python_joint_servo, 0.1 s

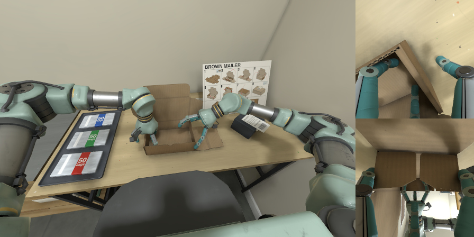R joints 67 53 -76 106 -77 59 48, 463 -102 79, -2 82 -58, -87 27 41, 134, tips 0 -87 144, 78 53 139, -38 22 150. L joints 95 23 -105 106 -118 95 143, 456 81 36, 0 6 -100, 1 100 6, 84, tips 0 58 147, 40 -23 147, -40 -22 146. Torso joints 290. Base. Camera 106 -12 527, 69 -9 -72, -13 -99 0
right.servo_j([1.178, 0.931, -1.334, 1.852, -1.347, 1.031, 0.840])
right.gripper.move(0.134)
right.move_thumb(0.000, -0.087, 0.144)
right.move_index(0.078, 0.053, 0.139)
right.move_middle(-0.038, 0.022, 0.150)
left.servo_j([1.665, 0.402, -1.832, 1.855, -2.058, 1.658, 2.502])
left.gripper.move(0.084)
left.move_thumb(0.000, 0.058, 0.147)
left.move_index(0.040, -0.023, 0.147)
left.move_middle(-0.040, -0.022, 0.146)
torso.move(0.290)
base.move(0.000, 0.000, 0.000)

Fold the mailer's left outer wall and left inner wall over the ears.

right.servo_j([1.178, 0.932, -1.334, 1.853, -1.349, 1.028, 0.844])
right.gripper.move(0.115)
right.move_thumb(-0.001, -0.076, 0.148)
right.move_index(0.064, 0.031, 0.148)
right.move_middle(-0.049, 0.028, 0.150)
left.servo_j([1.666, 0.421, -1.814, 1.861, -2.042, 1.651, 2.491])
left.gripper.move(0.080)
left.move_thumb(0.000, 0.053, 0.146)
left.move_index(0.039, -0.023, 0.147)
left.move_middle(-0.039, -0.022, 0.146)
